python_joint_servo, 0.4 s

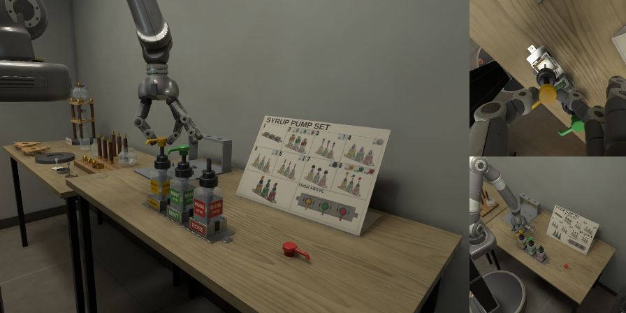R joints -29 24 -29 142 23 20 0, 393 -9 215, 3 -6 -100, 87 -49 5, 24, tips 0 -25 175, 30 106 172, 0 23 178, -30 95 176. Torso joints 924. Base. Camera 88 -882 381, 52 82 -23, 85 -53 3
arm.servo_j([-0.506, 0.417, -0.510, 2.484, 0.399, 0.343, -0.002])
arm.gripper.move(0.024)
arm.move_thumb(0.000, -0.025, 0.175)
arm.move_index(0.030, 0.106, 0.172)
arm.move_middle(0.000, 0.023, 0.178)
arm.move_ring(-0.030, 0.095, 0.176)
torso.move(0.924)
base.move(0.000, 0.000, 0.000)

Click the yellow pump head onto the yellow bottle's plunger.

arm.servo_j([-0.484, 0.431, -0.488, 2.482, 0.419, 0.329, -0.012])
arm.gripper.move(0.010)
arm.move_thumb(0.000, 0.003, 0.162)
arm.move_index(0.030, 0.108, 0.170)
arm.move_middle(0.000, -0.022, 0.154)
